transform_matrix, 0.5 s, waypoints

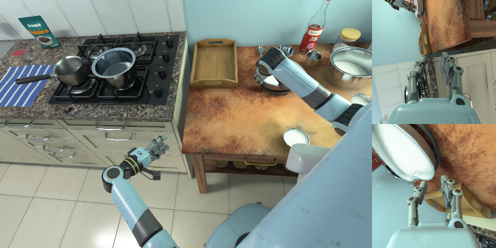R 485 -474 102, 32 -43 -84, 13 90 -41, 34. L 513 67 116, 21 -92 -34, -8 33 -94, 34. Camera 118 175 792, 49 -27 -83, -63 -77 -12
right matrix: -0.936 0.134 0.324 0.485 -0.021 0.901 -0.433 -0.474 -0.350 -0.412 -0.841 0.102; gripper: 0.034
left matrix: -0.975 -0.077 0.206 0.513 -0.220 0.334 -0.916 0.067 0.002 -0.939 -0.343 0.116; gripper: 0.034

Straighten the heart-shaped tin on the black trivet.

right matrix: -0.883 0.300 0.361 0.486 0.109 0.880 -0.463 -0.482 -0.457 -0.369 -0.809 0.089
left matrix: -0.974 -0.080 0.211 0.513 -0.225 0.331 -0.916 0.066 0.004 -0.940 -0.341 0.116
